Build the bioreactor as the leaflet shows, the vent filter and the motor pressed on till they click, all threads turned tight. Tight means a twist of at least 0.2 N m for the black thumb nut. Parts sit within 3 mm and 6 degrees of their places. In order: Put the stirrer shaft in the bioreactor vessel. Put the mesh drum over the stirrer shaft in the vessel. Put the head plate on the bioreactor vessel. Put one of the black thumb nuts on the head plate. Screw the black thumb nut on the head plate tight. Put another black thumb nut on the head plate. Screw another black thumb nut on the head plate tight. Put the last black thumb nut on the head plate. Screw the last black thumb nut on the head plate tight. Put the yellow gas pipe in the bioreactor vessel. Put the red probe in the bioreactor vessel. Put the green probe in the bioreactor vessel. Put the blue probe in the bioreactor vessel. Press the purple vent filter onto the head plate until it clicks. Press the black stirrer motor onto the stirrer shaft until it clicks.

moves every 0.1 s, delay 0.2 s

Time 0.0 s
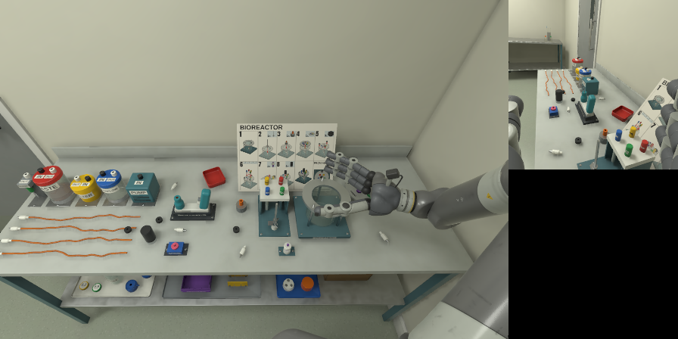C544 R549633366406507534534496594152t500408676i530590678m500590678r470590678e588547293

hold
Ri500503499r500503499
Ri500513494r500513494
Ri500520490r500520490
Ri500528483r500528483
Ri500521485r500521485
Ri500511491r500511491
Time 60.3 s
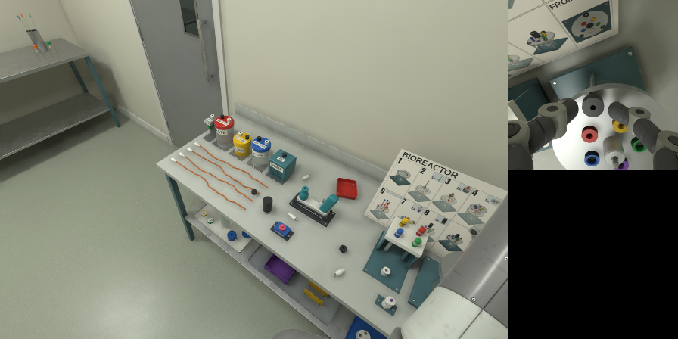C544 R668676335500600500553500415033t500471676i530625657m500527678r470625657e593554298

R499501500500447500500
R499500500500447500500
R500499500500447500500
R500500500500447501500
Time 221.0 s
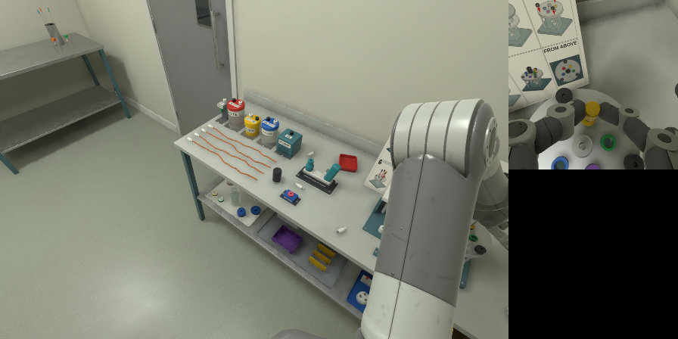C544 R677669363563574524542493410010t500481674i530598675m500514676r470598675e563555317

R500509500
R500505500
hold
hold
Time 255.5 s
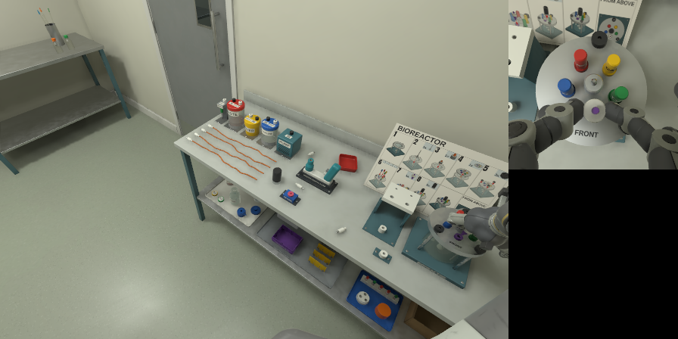C544 R662668353533584543582497443019t500479675i530597676m500521678r470595676e587540277

R499504501499500499500
R498509503
R498509503499500499500
R500507500
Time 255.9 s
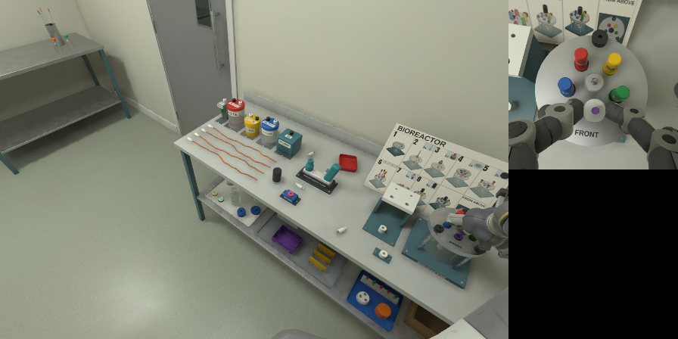C544 R662670353534584543582495443019t500479675i530597676m500521678r470595676e587540277

R500506499
R500508500
R499510501
R499510500
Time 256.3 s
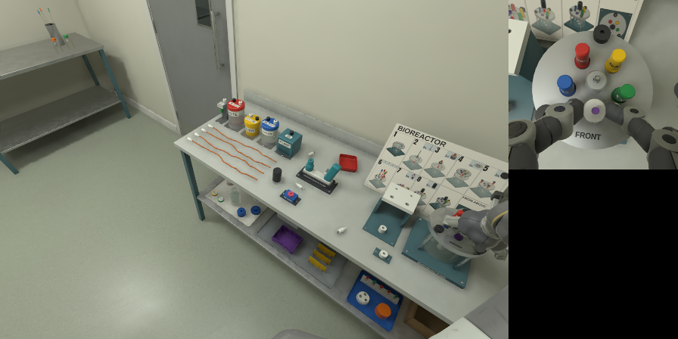C544 R662673353535584542582494443019t500479675i530597676m500521678r470595676e589541279

R499509500
R499512500
R499514500t500522491m500467485
R500515500t500523490m500464483
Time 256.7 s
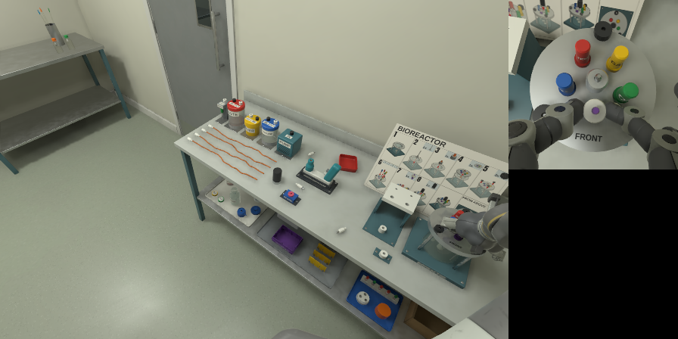C544 R662675354536583542582494443019t500479675i530597676m500521677r470595676e592543279

R500515500t500525489m500461481
Rt500525488m500461480
Rt500526488m500460480
Rm500459479
Rt500528487m500456477
R500510500t500529486m500455476
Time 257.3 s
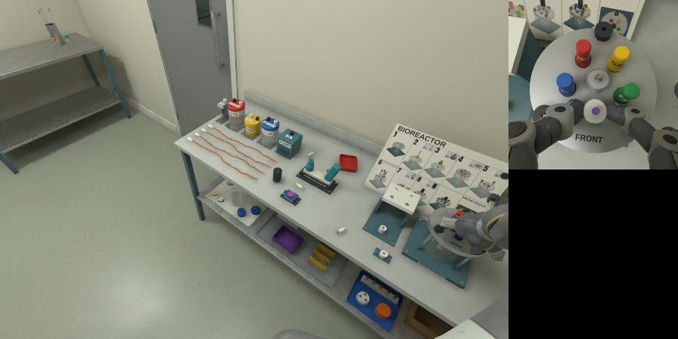C544 R662675354536583543582493443018t500480674i530597676m500521676r470595676e594543278

R500506500
R500503500
R500500500m500456476
R500498500
R500497500500500501500
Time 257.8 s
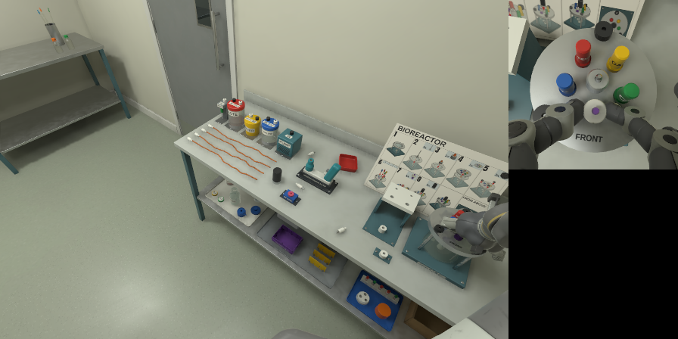C544 R662675353535584542582494443018t500480675i530597676m500521677r470595676e591542279

Rt500528487m500457477
hold
hold
R499499500t500515494m500477491
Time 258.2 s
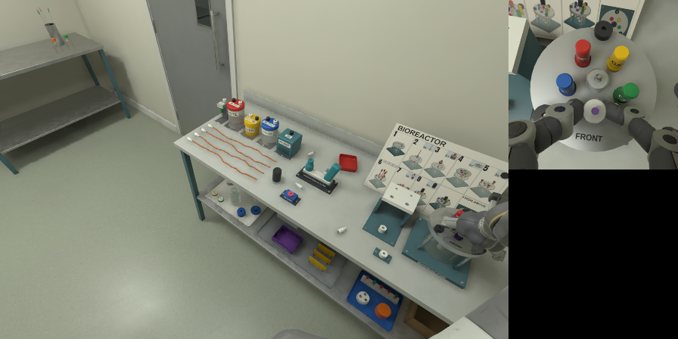C544 R661675353534584542582495443018t500479675i530597676m500521677r470595676e591542279

R499500500t500501500m500499500
Rt500499500m500501500
R500498500t500497500m500502500
R500490500t500496499m500502499
R499482500t500494500i500508496m500503500r500509496
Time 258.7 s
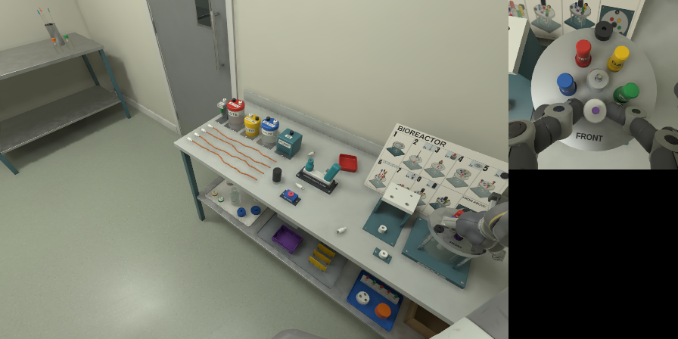C544 R661675353535584542582495443023t500477676i530597676m500524678r470595676e591542279

R493480504t500494500i500516491m500504500r500516492
R486483509500499500500i500520487m500503501r500521488
R474488518500498500500i500516488r500518488
R463491525500498500500i500512490r500514490
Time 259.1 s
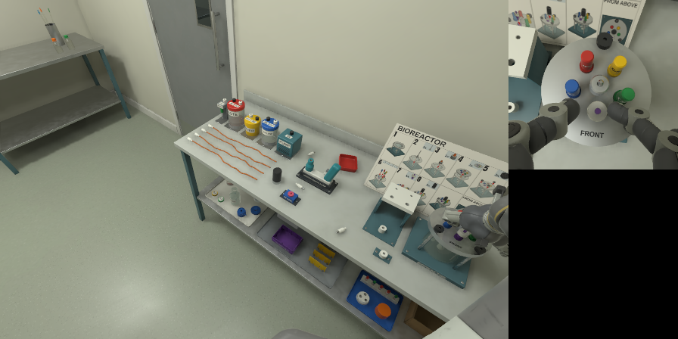C544 R660667355534584542582495444032t500472675i530608670m500527677r470606671e585539279

R455493530499497500500i500508493r500509493
R451495533499496500500i500505496e473496513
R450497534500496500500i500503498r500502498e477497510
R451498534500496500500e477499512
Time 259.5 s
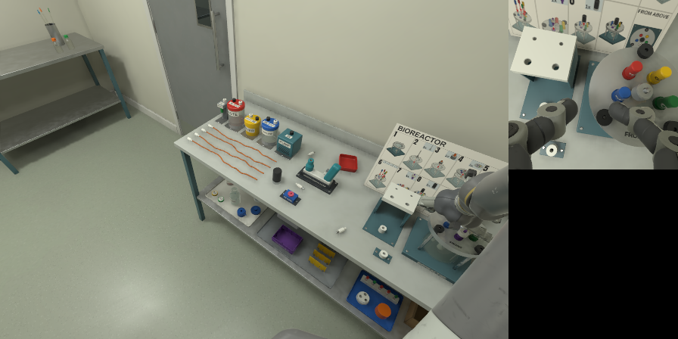C544 R640663368532584544585495448035t500470675i530623658m500528678r470624658e571536285

R450499534500496500500
R452500533500496500500r500503497
R452502533500495501500
R450503534500495501500
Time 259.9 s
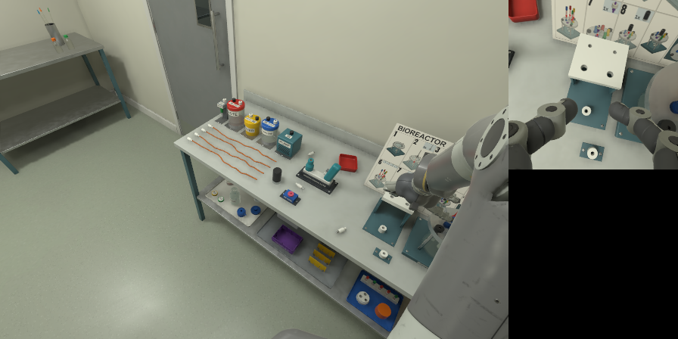C544 R620662382530584546588494453035t500470675i530624657m500528678r470622660e562535290

R449503535501495500500
R448503535501494500500
R449504535500494500500
R450506534500495500500
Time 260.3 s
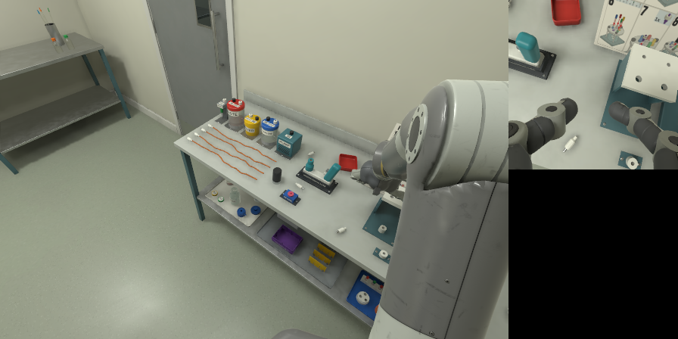C544 R595664399525584548592495461035t500470675i530624658m500528678r470622659e547539300

R449507535500495500500
R449507534500495500500
R450509534501495500500
R450511534501495500500
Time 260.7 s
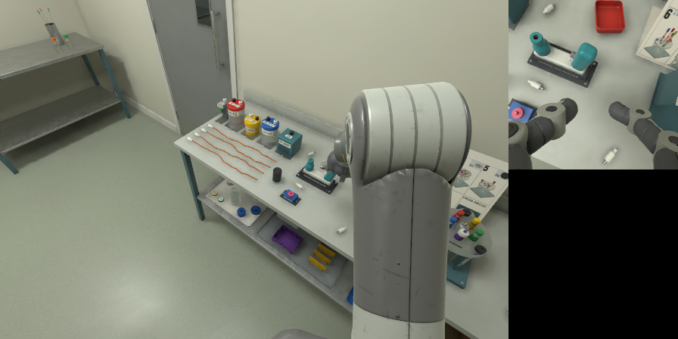C544 R572667415521584550595495468035t500470675i530624658m500528678r470622659e534545308

R450512534501494500500
R450513534500495500500
R451516533500496500500
R451520533501496500500
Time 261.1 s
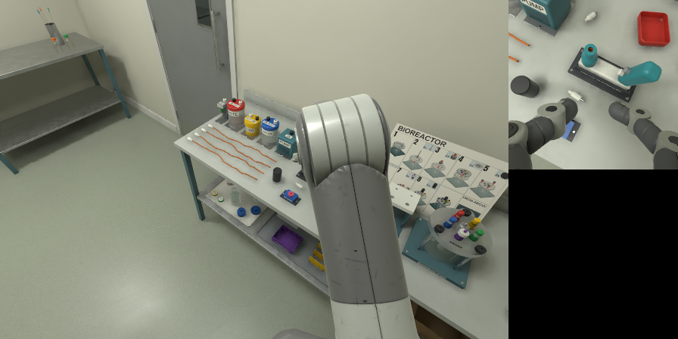C544 R552671428518584551597495475035t500470675i530624658m500528678r470622659e525552315

R455525530501496501500e485531520
R461529527501496501500
R473531520501497500500
R484529511501498500500
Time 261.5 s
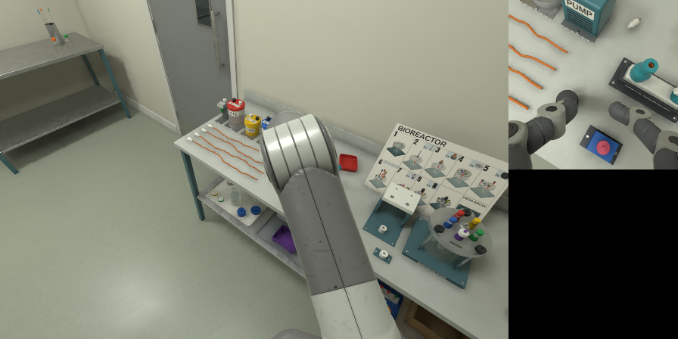C544 R530683444514584552598495481035t500470675i530624658m500528678r470622659e513570326

R494519504
R500507501501499501500
hold
hold
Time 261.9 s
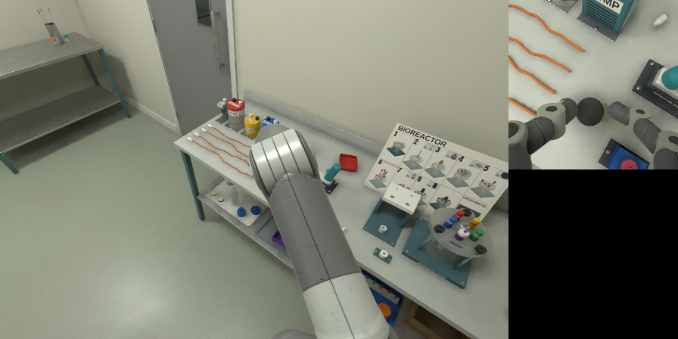C544 R525691447513584553598495483035t500470675i530624658m500528678r470622659e511577329

R500508499t500497500m500502500
R500517499t500490500m500509500
R500522499m500509500
R500521500
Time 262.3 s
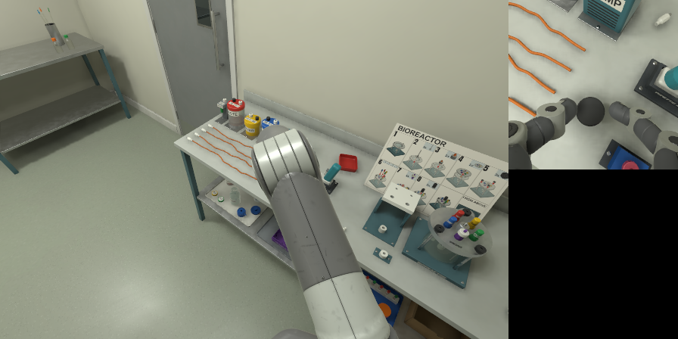C544 R525694447513584553598496483037t500469675i530624658m500529678r470622659e512577330

R500518499
R500512500
R500506500
hold
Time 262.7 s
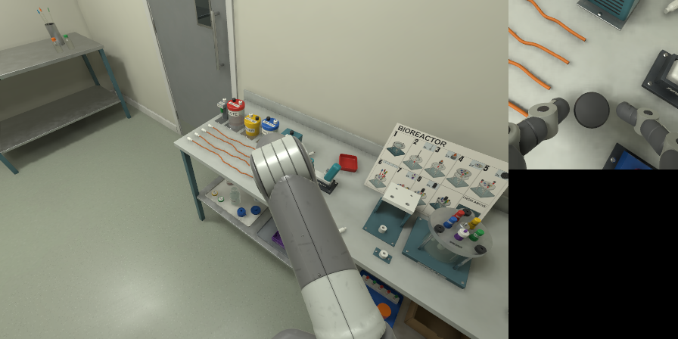C544 R525703447513584553598496483053t500460675i530624658m500537678r470622659e511583333

hold
R500500499t500503500m500496500r500503498
R500501499t500511500m500488500
hold
Rt500503500m500495499r500501499
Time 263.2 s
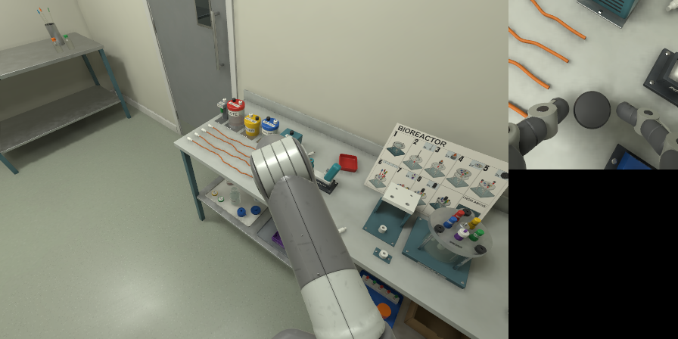C544 R525704447513584553598496483053t500460675i530624658m500537678r470623659e511584333

Rt500514496i500498502m500479492r500496504
Rt500525491i500494505m500463483r500493506
Rt500531487i500491508m500456477r500493506
Ri500491507r500492506
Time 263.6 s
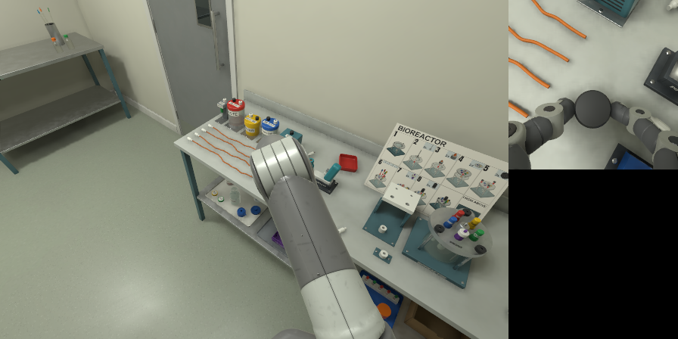C544 R525704447513584553598496483034t500469675i530623659m500526677r470623659e511584333

Rt500531488i500492506m500456478r500492506
Rt500530488i500494504r500492506
Ri500498502m500457478r500492505
Rt500529489m500457479r500492505
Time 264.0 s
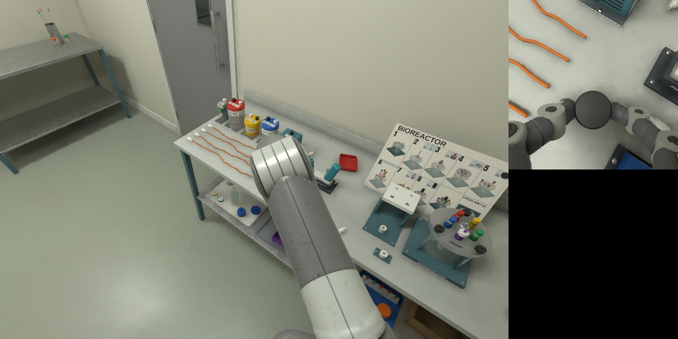C544 R525704447513584553599496483032t500470675i530611668m500526677r470614665e511584333

hold
R501498500t500528489i500499500m500458480r500493504
Ri500497502
Ri500495503
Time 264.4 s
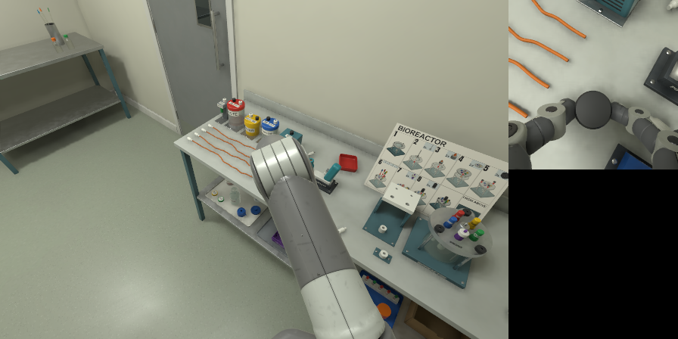C544 R525704447513584553599496483032t500470675i530608670m500526677r470605672e511584333

Ri500495503m500459480r500497501
Ri500498501
R500497500t500527490i500498501r500497501
R500495500r500496501
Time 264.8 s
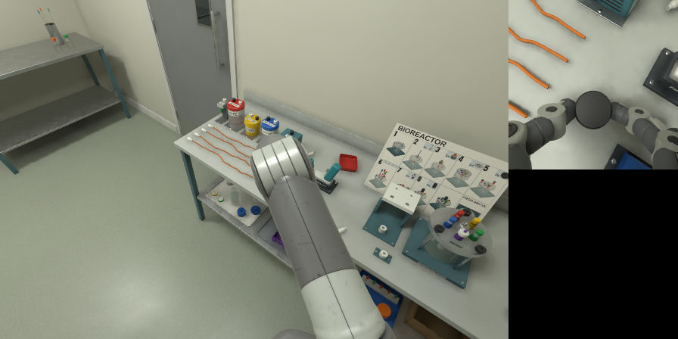C544 R525704447513584553599496483032t500470675i530604673m500526677r470599675e511584333

R501488499
R502479498500501500500i500498501m500459481r500498501
R509470493500502500500
R521463487500502500500
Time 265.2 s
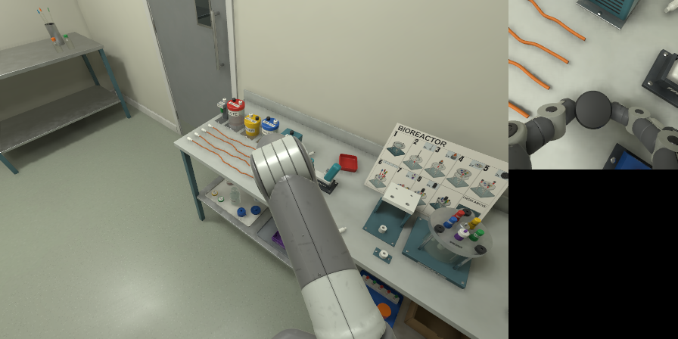C544 R526700446513584553598496483032t500470675i530602674m500526677r470594676e511580331

R532462481500503500500
R540465476499504500500
R543469474499505500500i500498500m500460481
R546472473500505500500t500526490
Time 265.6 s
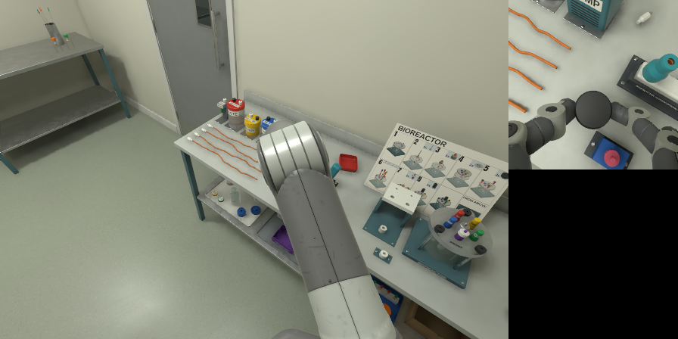C544 R534687441514583553598496480032t500470675i530601674m500526677r470594676e515569326

R547475472500505500500i500498501m500461482
R549477471499505500500i500496502
R548479471499505500500
R548480471499506500500
